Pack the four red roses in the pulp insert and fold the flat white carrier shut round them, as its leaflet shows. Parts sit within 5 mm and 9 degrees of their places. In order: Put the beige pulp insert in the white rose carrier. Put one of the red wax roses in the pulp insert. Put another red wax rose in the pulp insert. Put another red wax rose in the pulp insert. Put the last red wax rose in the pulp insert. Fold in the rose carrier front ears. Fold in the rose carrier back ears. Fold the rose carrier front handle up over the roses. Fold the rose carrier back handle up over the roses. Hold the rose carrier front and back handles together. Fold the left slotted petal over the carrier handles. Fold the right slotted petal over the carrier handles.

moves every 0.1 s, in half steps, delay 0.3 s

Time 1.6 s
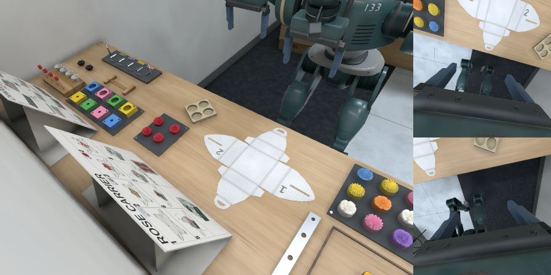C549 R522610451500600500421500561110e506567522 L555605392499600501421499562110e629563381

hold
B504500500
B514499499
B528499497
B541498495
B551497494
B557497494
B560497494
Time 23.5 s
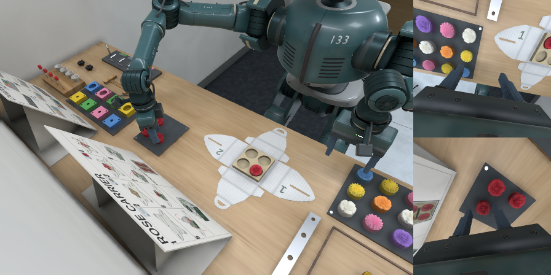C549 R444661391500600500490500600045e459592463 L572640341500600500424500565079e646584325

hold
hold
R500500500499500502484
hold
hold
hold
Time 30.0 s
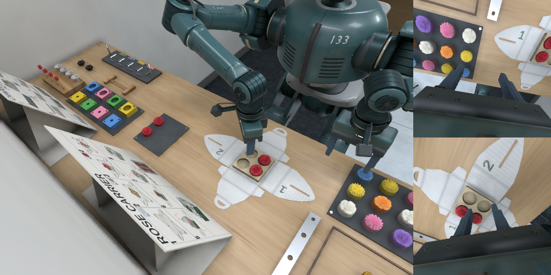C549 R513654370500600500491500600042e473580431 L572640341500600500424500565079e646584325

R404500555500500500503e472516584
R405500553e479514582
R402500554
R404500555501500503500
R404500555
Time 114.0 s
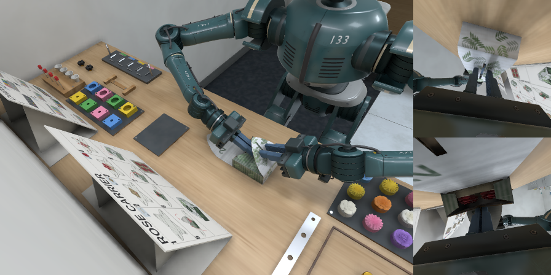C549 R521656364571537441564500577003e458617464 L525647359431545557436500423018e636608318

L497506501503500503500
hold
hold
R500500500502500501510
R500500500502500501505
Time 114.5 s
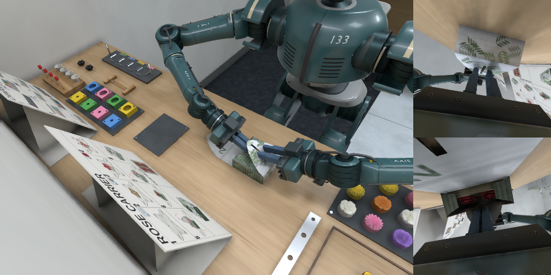C549 R521656364571537441564500577003e458617464 L524650359429538559436500423018e636614318

R499500502500500500503
R490496509
R479490518
R462480529 L500502500
R447474541501500503500
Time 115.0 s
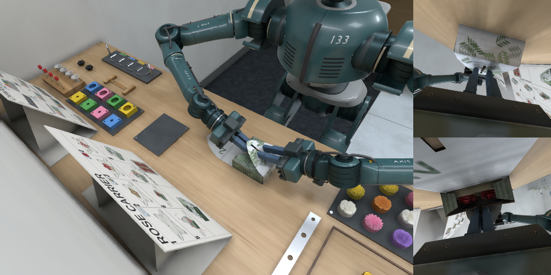C549 R521656364571538441564500577007e457616464 L524650359429538559436500423018e636614318

R434480553506500508500e502468565 L499506502
R427492561512500515505 L497508503
R421502567518500521500 L497510503
R412508573523498525500 L497510501
R410512574521498524500 L499508502
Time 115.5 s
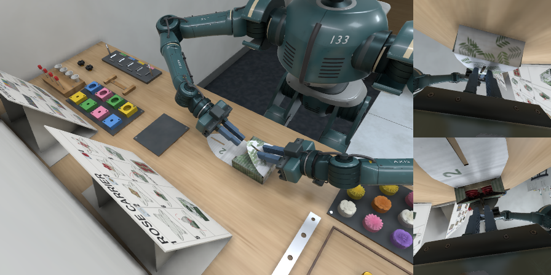C549 R512652372571539441564500577012e458612477 L524650359429538559436500423018e636614318

R413518571520500522500 L499506502
R425518560517500519500 L499504502
R440516549512500513500
R467510526506500506500
hold
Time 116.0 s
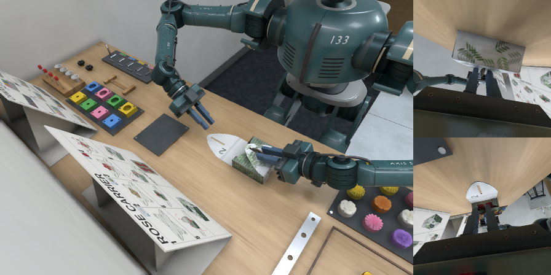C549 R487653393560563450564500577017e461607493 L523652360429538559436500423018e635615318

hold
hold
hold
hold
L500506500
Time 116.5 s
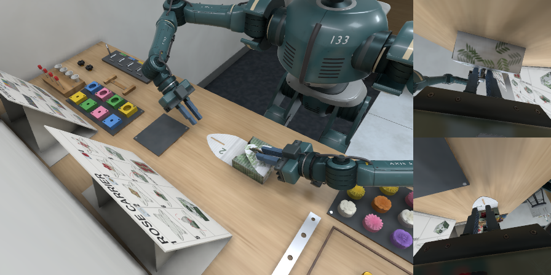C549 R479655399556569454564500577017e463607497 L523653360429538559436500423018e635615318

L500510500
L500512500
L500512500
L500510500500500500500
L500500500
hold
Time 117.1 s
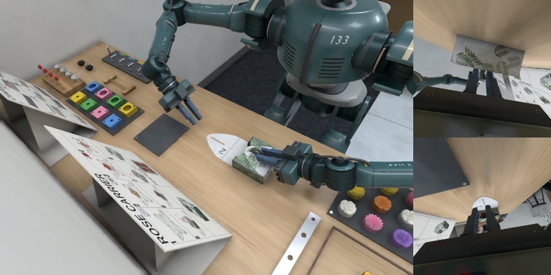C549 R479655399555569454564500577017e463607497 L523654360429538559436500423018e635616318

hold
hold
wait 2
L497500501
L495498502502498501482
L495498502
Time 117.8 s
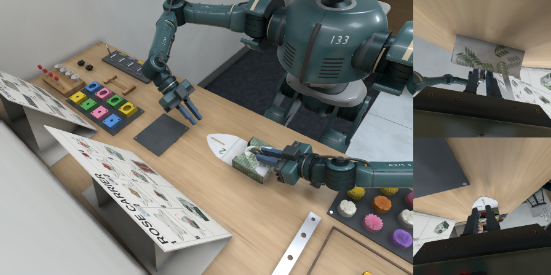C549 R479655399556569454564500577017e463607497 L523654360429538559436500423018e635616318

hold
hold
hold
hold
hold
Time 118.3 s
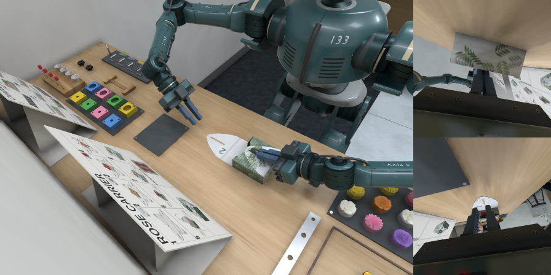C549 R479655399556569454564500577017e463607497 L522654361428537559437500423003e634616318

hold
L500492500
L500482500
L500468500
L500458500
L500462500
L500474500
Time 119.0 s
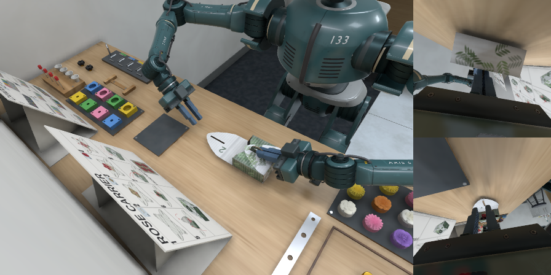C549 R479655399556569454564500577017e463607497 L522651361428537559437500423003e635615318

L500488500
L500496500
hold
hold
hold
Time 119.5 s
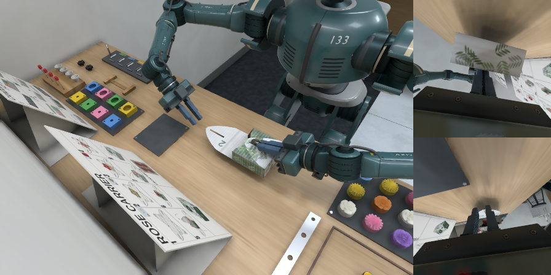C549 R479656399556569454564500577017e463607497 L522644361428537559437500423003e635611318

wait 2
R505508498
R511518493
R519528490
R524532487
R527524484
R526512482 L500500500
R521502484497502497500 L500504500
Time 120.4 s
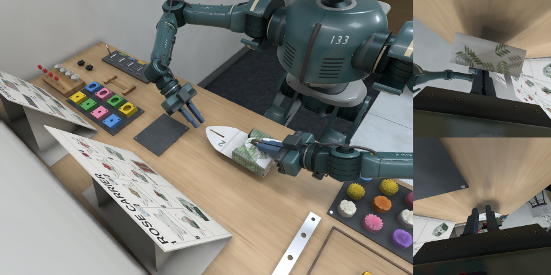C549 R481659398556569454564500577017e462608496 L522644361428537559437500423003e635611318

R515494486494502494500 L500508500
R509488493491500488500 L500514500
R506486494488498487500 L500520500
R506488494486500485500 L497524501
R509488493486500485500 L500524500
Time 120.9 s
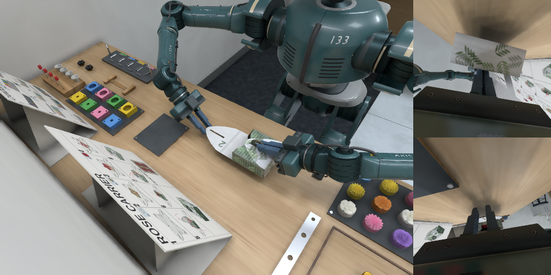C549 R487662394557567452564500576017e461609493 L522645360428537559437500423003e635612318

R515486488490500488500 L500522500
R521484482493500491500 L500520500
R530484475496500494500 L500514500
R539486469497500497500 L500510500
R548492462e489494464 L500506500
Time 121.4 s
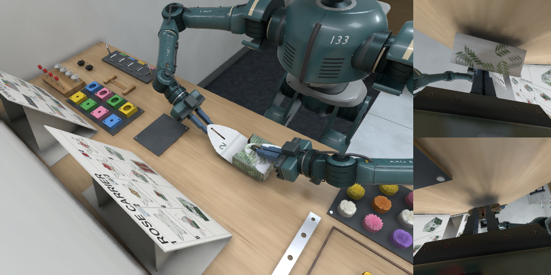C549 R490658391565554446564500577017e461611493 L522651361428537559437500423003e635616318

R551500459502500501500e488490451 L500504500
R549504458e488490449
R545506463503500503500e492492452
R539504467
R534498472
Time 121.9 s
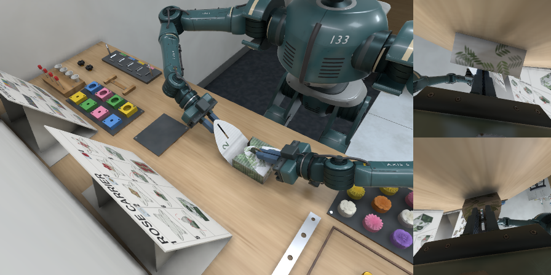C549 R501656382566551445564500577017e459610485 L522654361428537559437500423003e635617318

R528492476
R524486481
R523478483
R521474484
R521474484
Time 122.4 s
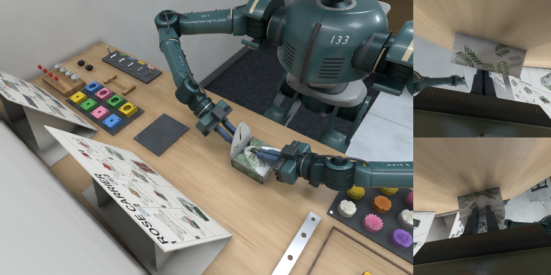C549 R511656373566553446564500577017e457609474 L522654361428537559437500423003e635617318

R519474483498500499500
R515478486
R512484491499500497500
R508492496
R503498499
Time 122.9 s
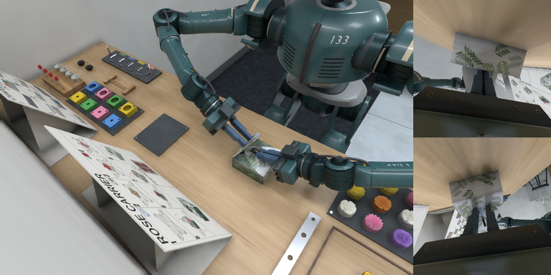C549 R516650369565553446564500577017e457605468 L522654361428537559437500423003e635617318

hold
hold
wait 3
R501502498499500497500
R504506495497500497500
R506508494494500494500
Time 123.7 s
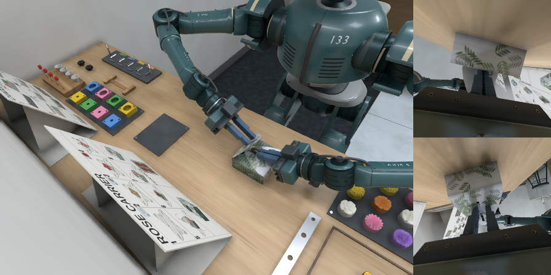C549 R518647368566551445564500577017e457604467 L522654361428537559437500423003e635617318

R506508494494500494500
R504510495494502494500
R506510496493500491500
R506510496493500491500
R503508497494500494500
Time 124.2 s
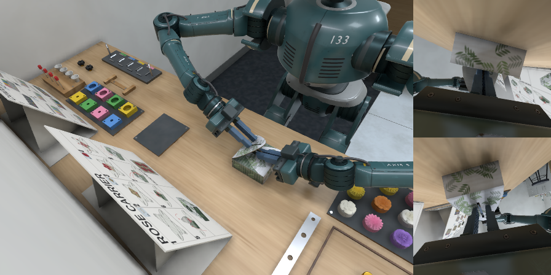C549 R519648367568547444564500577017e457608467 L522654361428537559437500423003e635617318

R503506497496500494500
R503506499498500495500
hold
hold
hold
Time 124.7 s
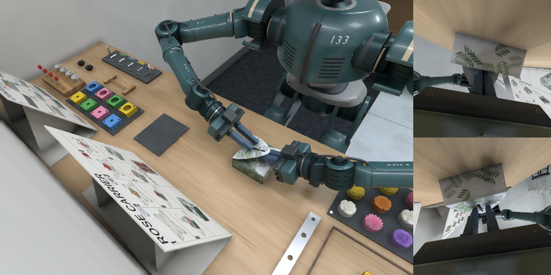C549 R520651366571539441564500577017e457615467 L522654361428537559437500423003e635617318

L500502500498500499510
L500502500498500499505
L503498499500500500503
L506496494
L519490483
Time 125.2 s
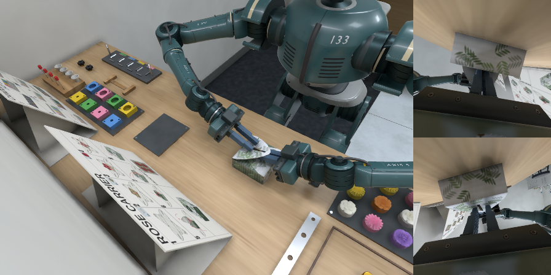C549 R520651366571537441564500577017e457616468 L522654361428537559437500423008e635617318

L534482472
R501502498 L545476463499500497506
R501506498 L553474459496500494500e553470513
R503510499 L560470458491500488520
R503510499 L569466457484500479500
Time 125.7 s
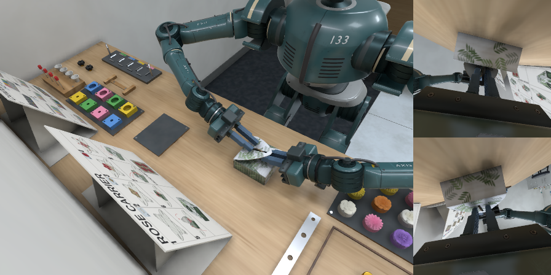C549 R521651366571538441564500577017e457616468 L526652357428537559437500423011e640616319

R503508499 L575466457478500473532
R501506498 L578464456475500470500
R501504498 L572468460478500473526
L559474466483500477500
L538482477486500485500
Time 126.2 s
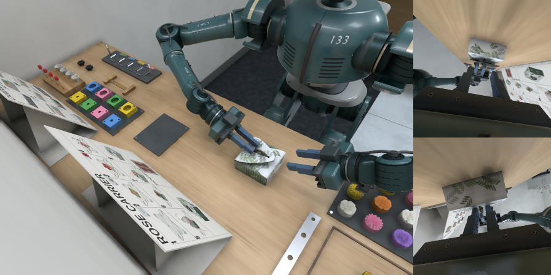C549 R521653365571538441564500577017e457617467 L544643346434553553437500422044e655607324

L516492491
L503500499499502497500
hold
hold
hold
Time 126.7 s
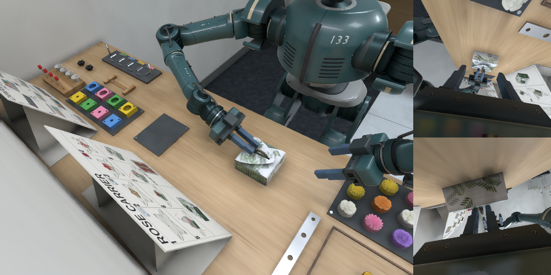C549 R521654365571538441564500577017e458617467 L557636338444570544437499422070e662603328

R500502500
R500506500
R500510500
R500512500
R500514500
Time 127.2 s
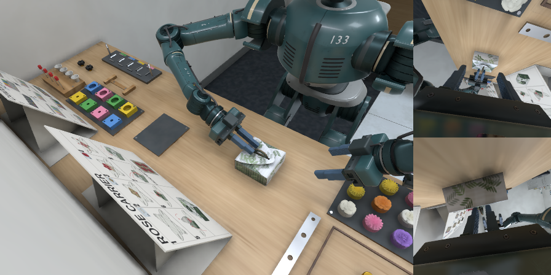C549 R521654365571538441564500577017e458617467 L557636338445571545437500423070e661603328

R500500500500500500500
hold
hold
hold
hold
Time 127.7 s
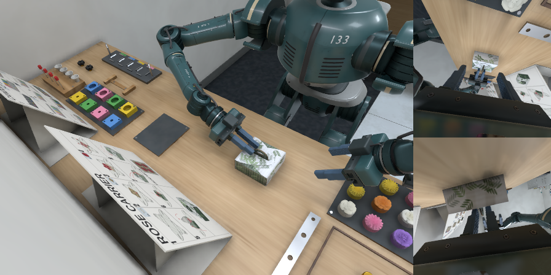C549 R521654365571537440564500577017e458619467 L557636338445571545437500423070e661603328

hold
R496494505502500501500
R490486511502500501508
R477476522504500506500
R464468536509500510520
R452466551514500515500
R444466563516498521520
